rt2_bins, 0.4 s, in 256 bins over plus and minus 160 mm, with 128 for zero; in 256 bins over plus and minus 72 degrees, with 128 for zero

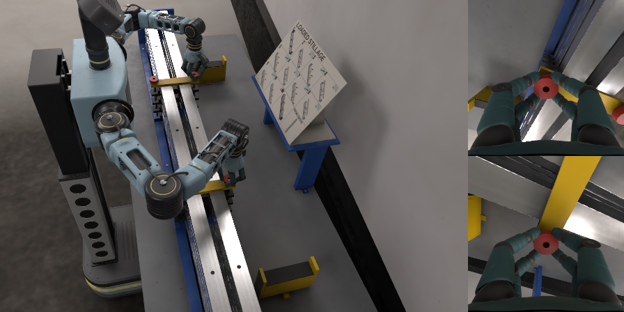R 414 -293 264, 0 0 -100, -39 92 0, 14, tips 19 -15 130, 19 16 130, -19 16 131, -19 -14 130. L 405 307 264, 0 0 -100, -91 -41 0, 14, tips 19 14 130, 19 -16 131, -19 -16 130, -19 17 131. Base. Camera 148 -1061 1265, 23 64 -74, 96 -25 8

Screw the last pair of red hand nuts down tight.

0 128 127 128 128 128 48 254 128 128 128 128 128 128 128 128 128 128 128 128 128 128 128 128 128 49 255 128 128 128 128 128 128 128 128 128 128 128 128 128 128 128
